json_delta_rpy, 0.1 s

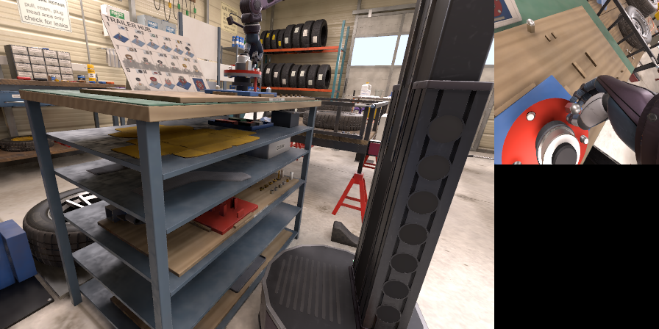R 440 -227 980, 5 37 -93, -10 -92 -37, 18, tips 11 24 104, 20 55 105, 4 53 105, -8 34 51, -18 33 46. Base. Camera 131 707 891, 28 -91 -30, -95 -31 5

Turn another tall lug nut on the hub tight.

{"arm": {"position": {"x": 0.2, "y": 0.3, "z": -0.3}, "rotation": {"roll": 0.0, "pitch": -0.1, "yaw": 10.7}, "grip": 0.33, "thumb": {"thumb_x": 0.1, "thumb_y": -2.5, "thumb_z": 0.1}, "index": {"index_x": 0.0, "index_y": 2.2, "index_z": 0.0}, "middle": {"middle_x": 0.0, "middle_y": 2.7, "middle_z": 0.0}}}
